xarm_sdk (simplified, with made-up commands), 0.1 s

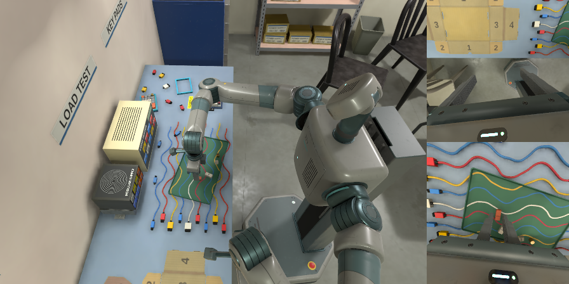R 541 -118 45, 0 0 -100, -22 -98 0, 26. L 430 337 273, 0 0 -100, 0 -100 0, 128. Base. Camera 512 476 1119, -5 -58 -81, -100 10 -1
right.set_servo_cartesian([540.9, -118.0, 45.2, -179.9, -0.1, -12.6])
right.set_gripper_position(173)
left.set_servo_cartesian([429.6, 337.1, 272.7, 180.0, 0.1, 0.1])
left.set_gripper_position(850)
base.move(0.0, 0.0, 0.0)

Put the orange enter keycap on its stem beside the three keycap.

right.set_servo_cartesian([540.6, -120.1, 44.4, -179.9, -0.1, -12.6])
left.set_servo_cartesian([429.6, 337.2, 272.6, 180.0, 0.1, 0.1])
